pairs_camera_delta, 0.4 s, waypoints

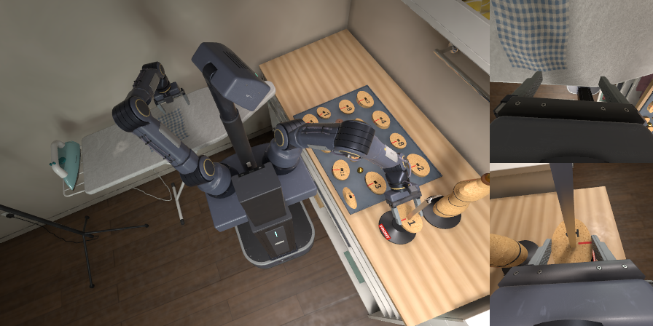R 616 203 1038, 37 91 19, -93 38 1, 75. L -324 -266 1301, 19 45 87, 93 -36 -1, 110. Base. Camera 1260, -19 -45 -87

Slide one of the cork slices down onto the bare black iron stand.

R: position x=+12 y=+30 z=+55 rotation rx=+0.0 ry=+0.1 rz=-0.1 grip=-5 | L: position x=+0 y=+0 z=+0 rotation rx=+0.1 ry=+0.0 rz=+0.0 | base forward=+0 left=+0 turn_left=+0.0
